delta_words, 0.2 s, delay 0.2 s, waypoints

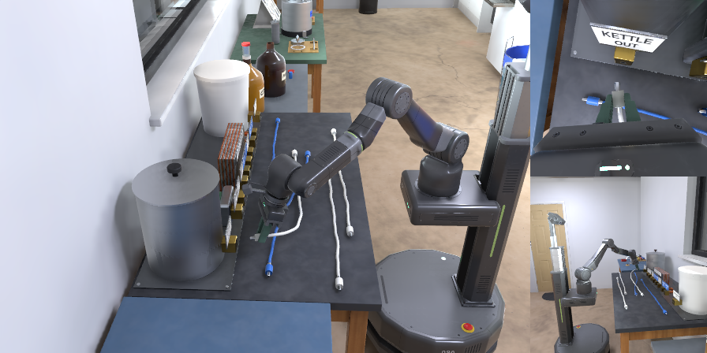R -38 935 1181, -32 94 -6, -19 -1 98, 19. Base. Camera 1020, -2 53 85, 100 3 0

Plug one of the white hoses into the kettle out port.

R left 22 down 20 near 4 cw 13 close 19 B500500500
